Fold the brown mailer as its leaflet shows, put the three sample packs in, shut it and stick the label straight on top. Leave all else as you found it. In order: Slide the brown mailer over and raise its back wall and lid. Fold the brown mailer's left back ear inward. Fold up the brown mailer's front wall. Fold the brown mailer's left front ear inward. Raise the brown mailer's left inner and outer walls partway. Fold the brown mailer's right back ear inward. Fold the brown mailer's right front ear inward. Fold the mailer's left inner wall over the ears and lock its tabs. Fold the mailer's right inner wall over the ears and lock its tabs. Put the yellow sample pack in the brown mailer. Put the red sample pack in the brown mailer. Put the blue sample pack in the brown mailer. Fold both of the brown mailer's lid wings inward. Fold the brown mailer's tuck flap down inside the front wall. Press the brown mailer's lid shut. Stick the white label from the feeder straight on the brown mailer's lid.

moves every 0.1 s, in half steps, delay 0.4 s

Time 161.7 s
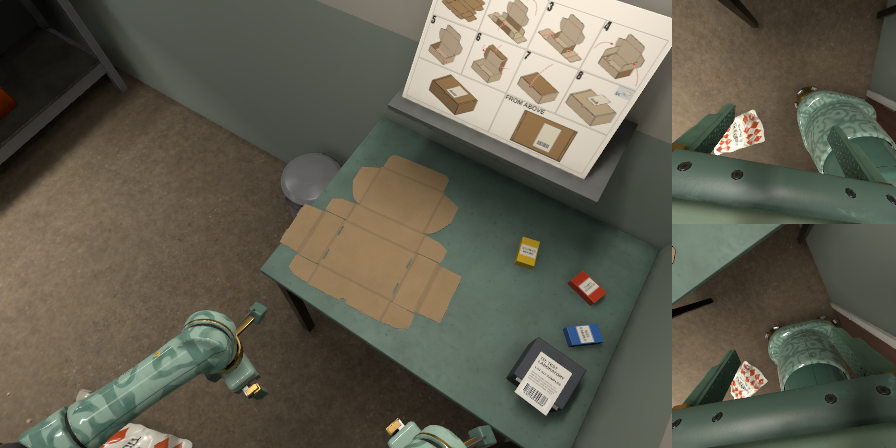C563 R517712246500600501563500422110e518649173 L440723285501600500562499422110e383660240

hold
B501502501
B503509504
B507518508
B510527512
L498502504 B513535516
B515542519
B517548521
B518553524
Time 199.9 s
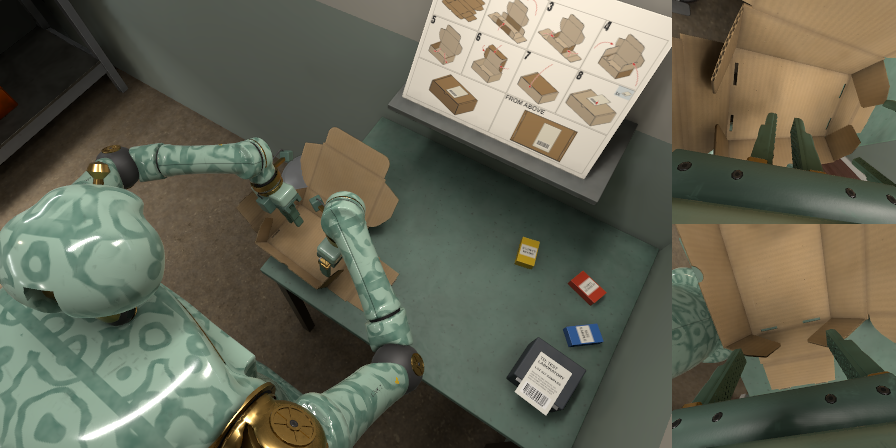C563 R484744351492600505561501579098e512715284 L454747376532592476572460443018e364698386

R499514498 L453476534491500489500
L485492513
R499512498
hold
hold
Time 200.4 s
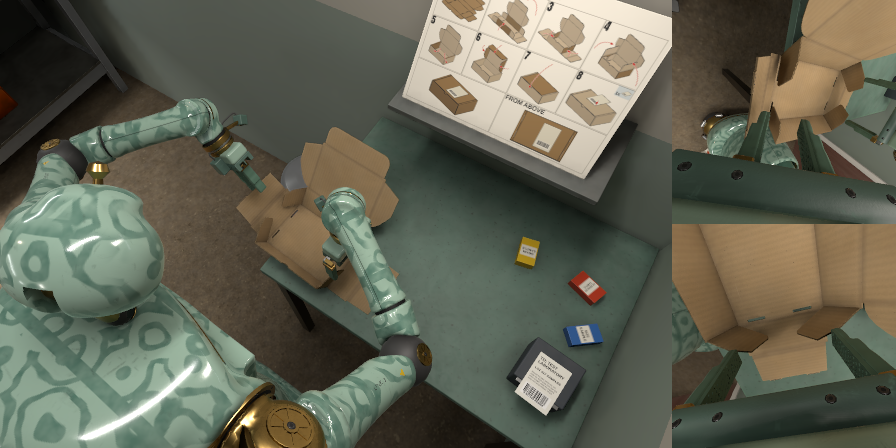C563 R488747351499600500562500579107e513712286 L432734392547581464564441450034e340688384

hold
hold
L502500499
hold
L500500500
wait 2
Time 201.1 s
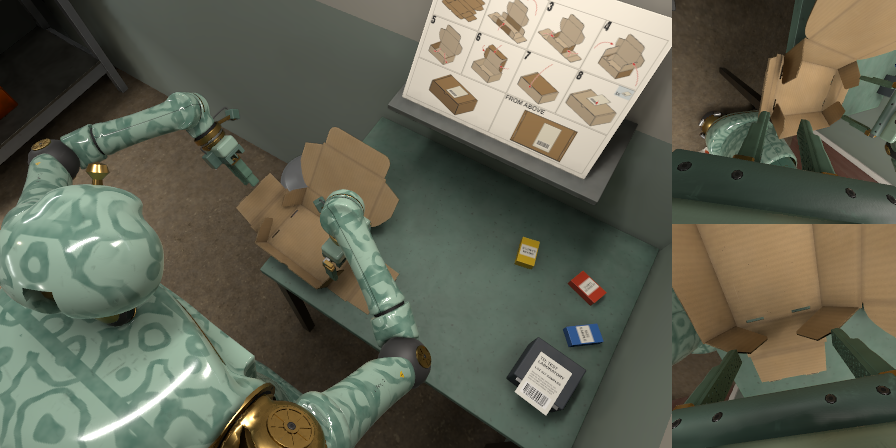C563 R488748351500600502562498579107e513713285 L430733394548580463563439451034e338688383

R496514501497498503500 L488516510497500497503
R494516502498498501483 L474532522495500494506
R493518501498500501500 L469538526494500492500
R493518501500500500479 L468536524494500492504
R493520501500500500500 L470536523494500492500
R491518502502500499486 L471538524494500492500
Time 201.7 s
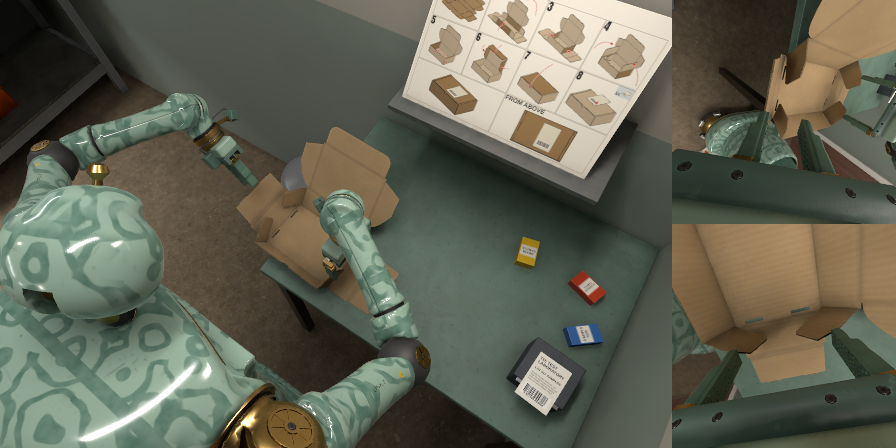C563 R488748351501600502561498579107e513713285 L429736395549578462562438452040e338688383

R490522501502500499500 L472540523495500494500
R492520499503500497474 L474540522497500497500
R492524499505498496500 L474542519499500498500
R494516502506498495500 L477538516
R494514500 L486524509
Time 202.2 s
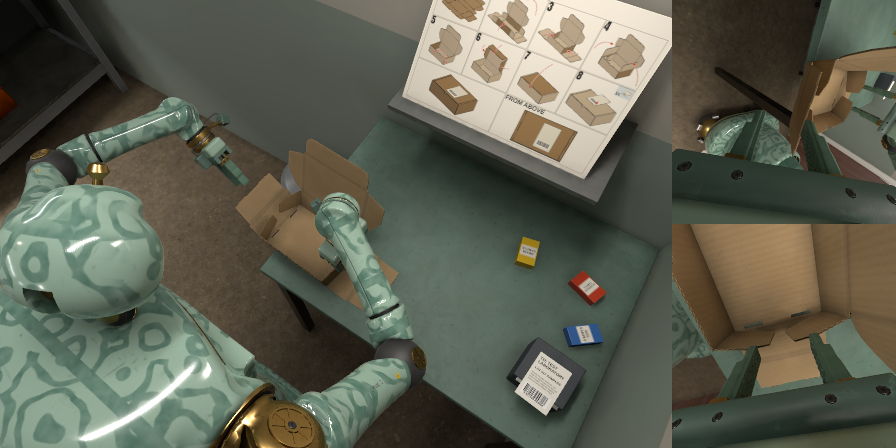C563 R486749352503600505562494579058e511715285 L420746402555572457556430456044e336692380

hold
hold
hold
hold
L501500502
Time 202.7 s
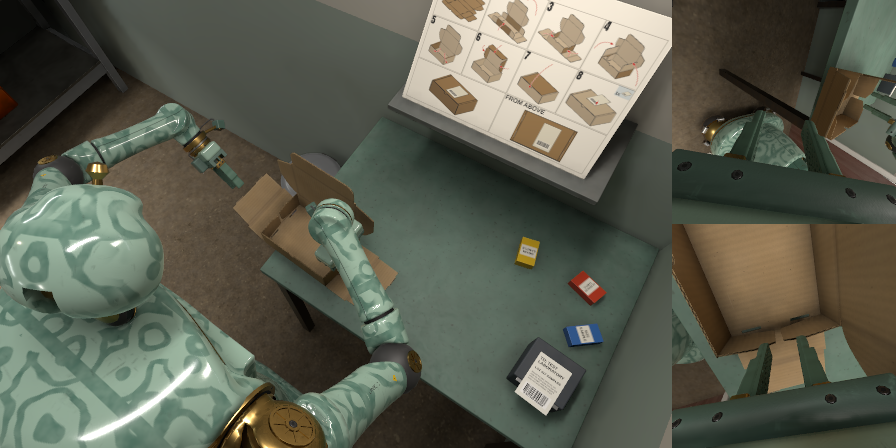C563 R485751353506599509561489579031e509717283 L415755406556570456555429456044e337695379

R497514497 L515514490
R497516497 L538538468
L551530458
L547492463
R497516497 L540464469
L538454471500498500500
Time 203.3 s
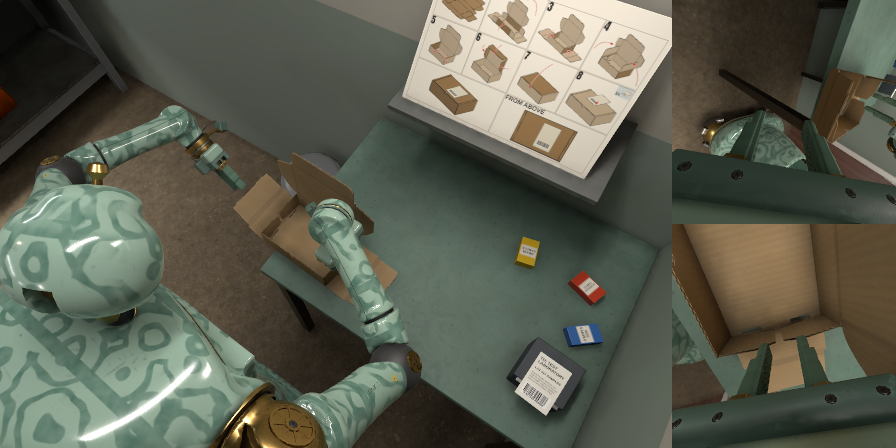C563 R485751353506599509561489579031e509717283 L417757404556571457556429456044e338696379

L542462470
L545474467
L547482466
L547484466
L545486467
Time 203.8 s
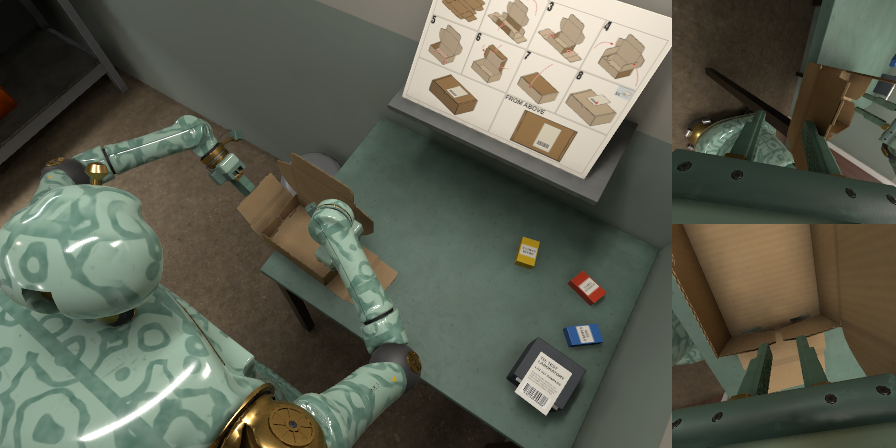C563 R485752353506599509561489579030e509717283 L429752394556571457556429457044e340698379

L543490467500500500500
L537500472504500505503
L530520477509500511503
L524528482515502521500
L515524490525502536500
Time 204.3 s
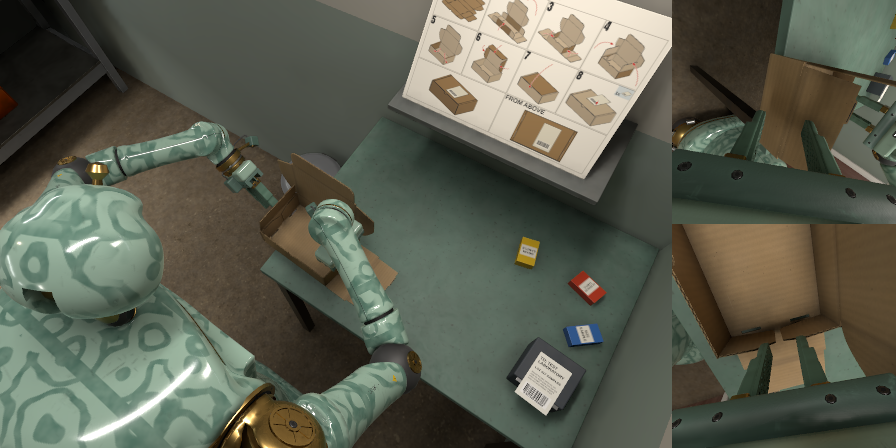C563 R485752353506599509561489579030e509717283 L442748385556571457556429457044e344699380

L506518495533500545500
L503516497537500547500
L503518500537500547496
L500522503537500547500
L497524505529500538496
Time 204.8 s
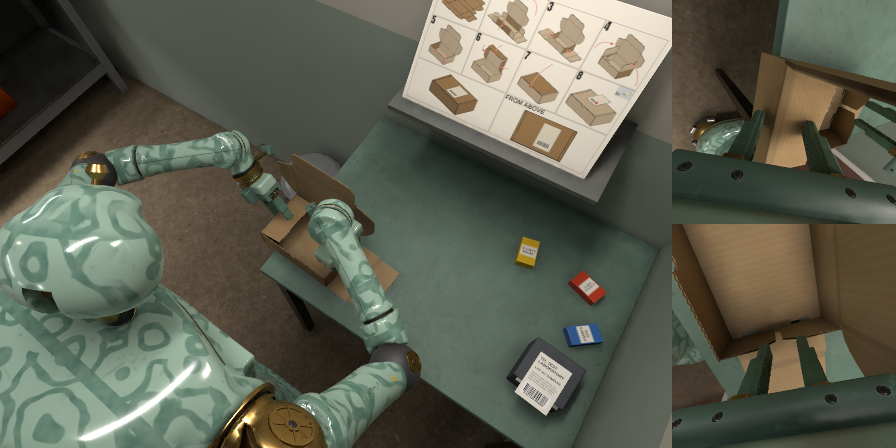C563 R485752353506599509561489579030e509717283 L448752380539586469568450447046e353699383

L495526507518500521500
R499516496 L492530506508500509495
L491530505
L493524504500500503494
hold
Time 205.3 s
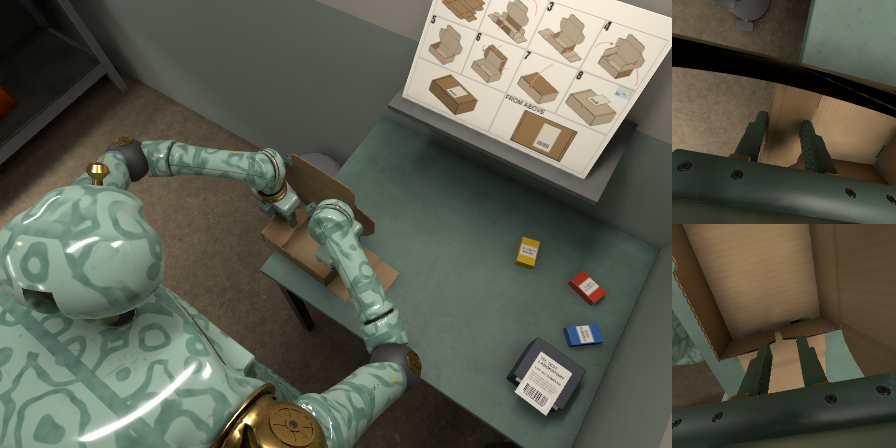C563 R485752353506599510561489579030e509717283 L448757380503600498579497439039e373695388

hold
hold
L497502503
L495502504
L492502506500500500472
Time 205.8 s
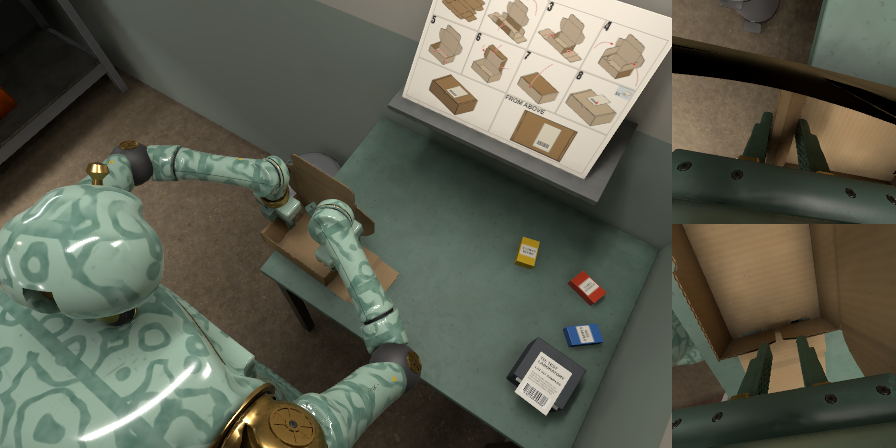C563 R485752353506599510561489579030e509717283 L447762381500600500579500439028e375697387

L491502508
L491502508
hold
hold
hold
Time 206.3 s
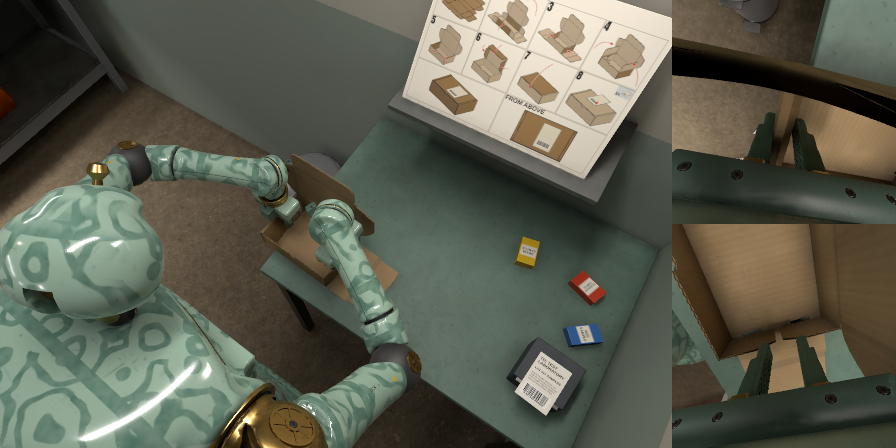C563 R485752353506599510561489579030e509717283 L446762381501600499579499439020e374697387

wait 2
L500512500
L500518500
L500526500
L498534501
hold
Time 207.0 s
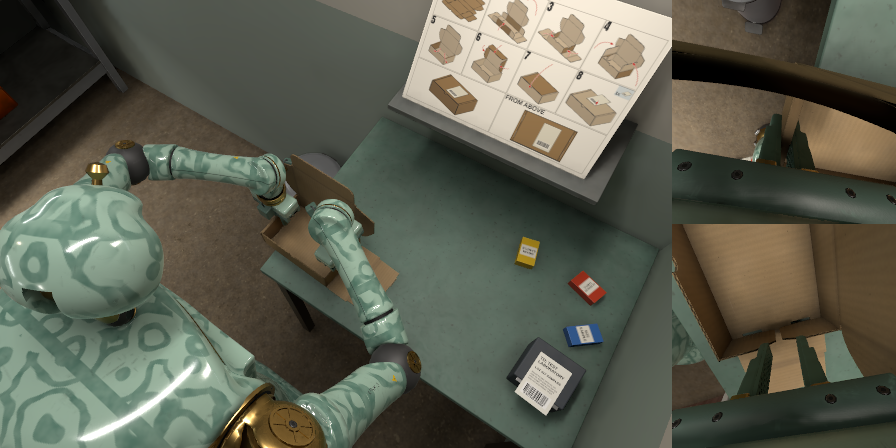C563 R485752353506599509561489579030e509717283 L445762382501600500579500439008e373696387

hold
hold
R509476492497502503500 L500522500
R524442491497508505500e548460507 L500514500
R546442496497524518500e561448498 L500508500
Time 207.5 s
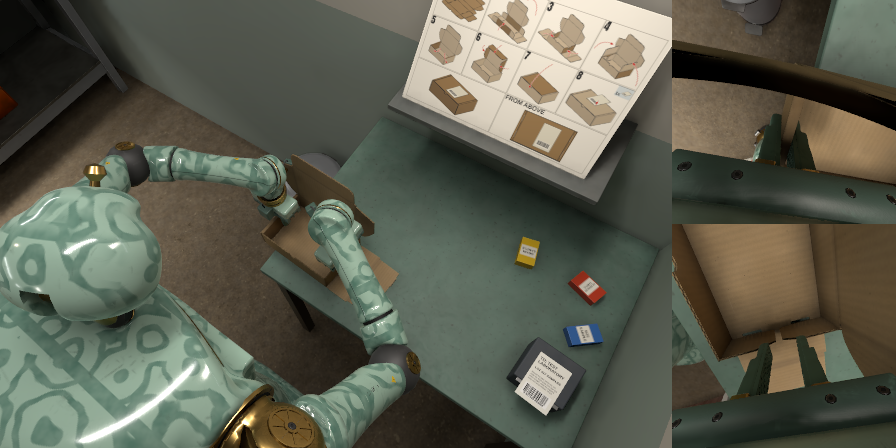C563 R485752353506599510561488578030e509717283 L445762382501600501579500438008e373697386

R561462498494542531500e551462483 L500502500
R571474501494550536500 L500502500500498503500
R572478502495550535496 L499502498
R572478502496548532500 L497496500493500495500
R574478501494550534495 L501490502488500489500
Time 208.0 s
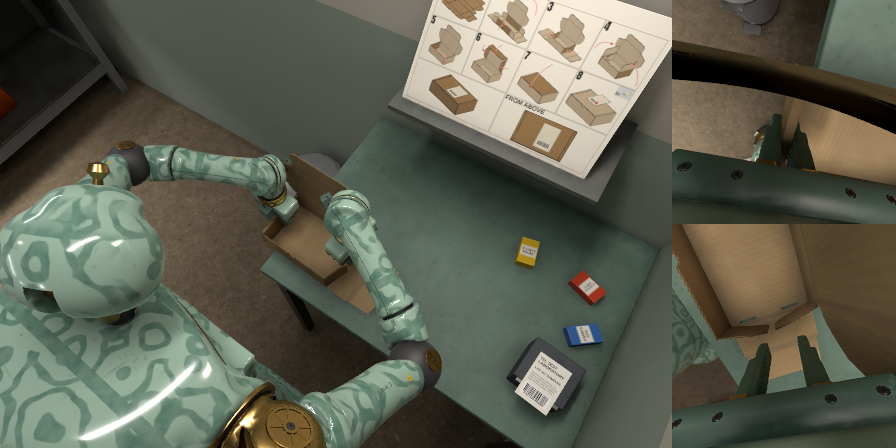C563 R492742351498600507571496570033e517711283 L446762382501600500579499438008e373697387

R570480499494550534500 L519490507490498488500
R570486496494550534500 L537496513494496490500
R568496488495550535500e512500471 L547500515495496491500
R564506480497550534496 L547500515494498490500
R561518470496548532500 L544500515494498490500
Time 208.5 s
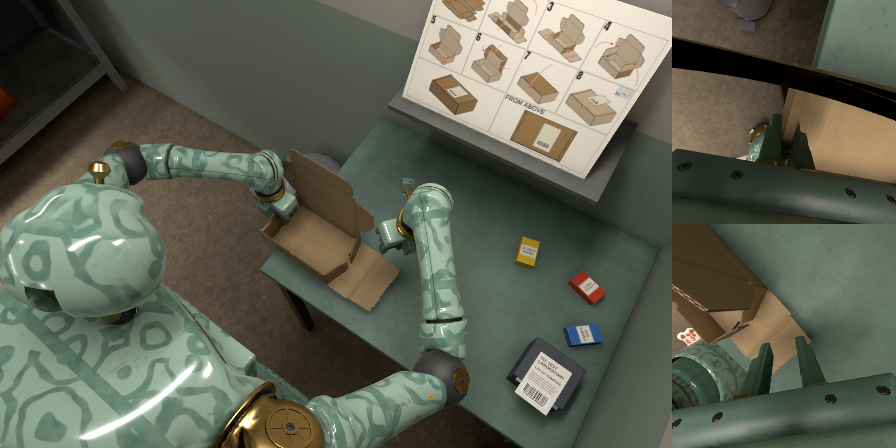C563 R512736352468594510592528529028e527704277 L446761383506600495579493439008e371697387

R556526464494548534500 L544500515495496491500
R553530463494550534500 L547500515495496491500
R549534465494546531497 L544500515495498491500
R532544476497532521500 L530500511496498493500
R512554490499518511500 L515500506
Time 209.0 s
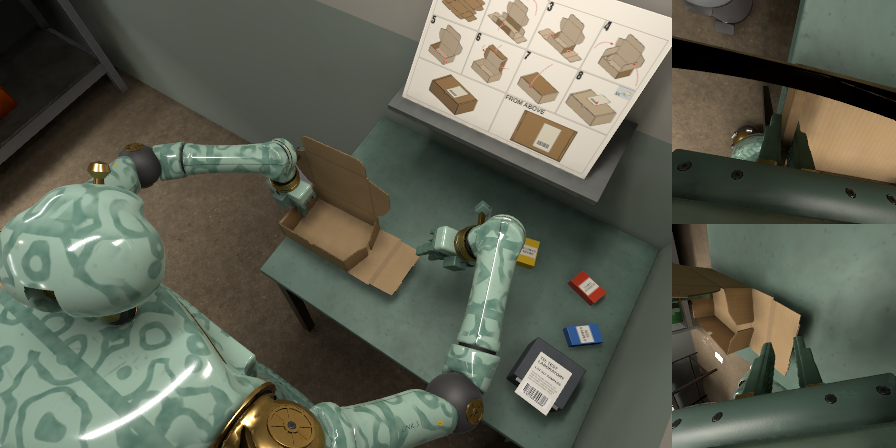C563 R531737347447580526580558485024e531704267 L459761387514598490580482442008e378698386

R493558504
R478554514500502500504
R461534525
R450508531500500500507e478520514
R459494526 L502500499505500506500
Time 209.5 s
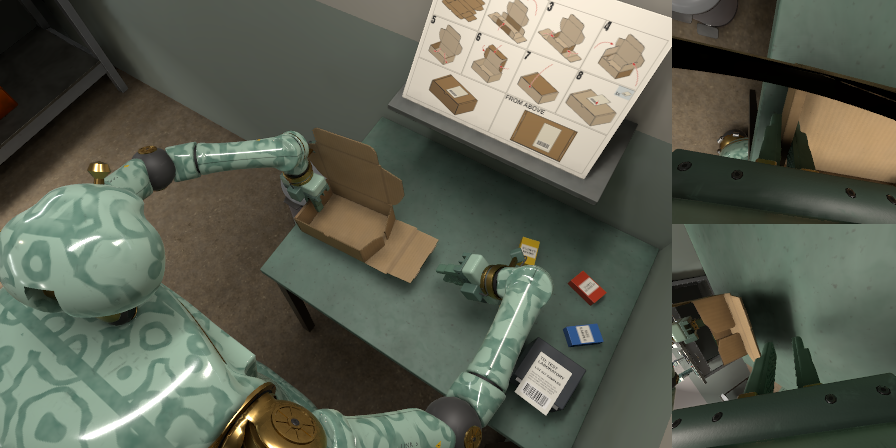C563 R539749341441569541557572461021e530708259 L467761391519597487580477445008e386699384

R474488516500500497507 L502502499509500514500
R483486511 L503502497511500517500
R482486510500500500507 L502502496511500517500
R481486511 L502504496511500517500
R482486513 L502504496511500517500
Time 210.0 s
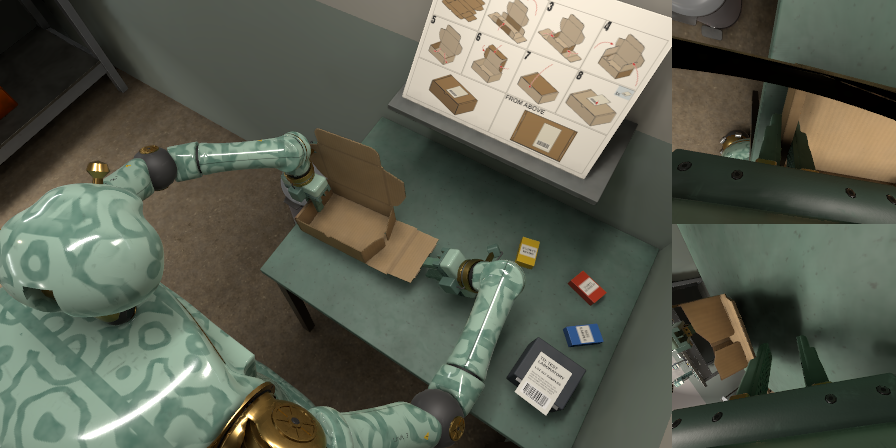C563 R530755347441569541557572461038e525713262 L467762391516598489581481444008e387698384

R488490510 L500504497507500512500
hold
hold
L497504500
R496496501
